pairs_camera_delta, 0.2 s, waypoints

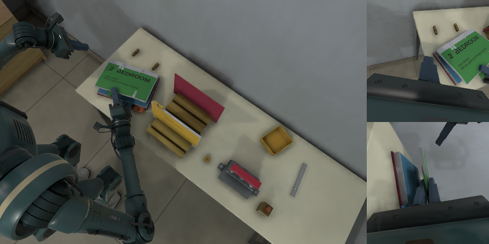R -264 -117 969, -26 -92 31, 6 -33 -94, 7. L -374 -284 957, 58 -6 81, 46 84 -27, 0. Base. Camera 1755, 6 -33 -94

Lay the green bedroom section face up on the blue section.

R: position x=+0 y=+1 z=+0 rotation rx=+0.1 ry=+0.1 rz=+0.1 grip=-7 | L: position x=+0 y=+0 z=+0 grip=+1 | base forward=+0 left=+0 turn_left=+0.0
